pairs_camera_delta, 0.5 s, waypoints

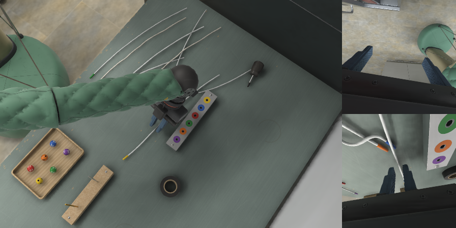R -45 35 1143, -36 59 72, 73 66 -18, 18. L -237 -766 1069, -2 28 96, -71 68 -21, 110. Camera 1135, 2 -28 -96

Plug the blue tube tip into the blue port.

R: position x=+0 y=+5 z=+7 rotation rx=-0.1 ry=+0.0 rz=-0.1 grip=-18 | L: position x=+0 y=+0 z=+0
